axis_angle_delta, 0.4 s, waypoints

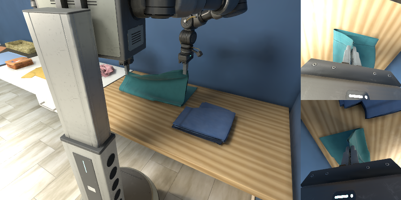R 477 -270 1014, 4 -1 -100, -99 14 -4, 3. L 511 160 926, 0 0 -100, 99 -14 0, 4. Base. Camera -551 -500 1460, 77 35 -53, 41 -91 -1

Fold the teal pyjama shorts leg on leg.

right position: 4.0 -0.6 -3.6; rotation: -0.11 -0.99 -0.01 2.6; gripper: 0.3
left position: 1.8 -0.2 -1.4; rotation: 0.23 -0.97 0.11 0.2; gripper: 0.4
base: 0.0 0.0 0.0
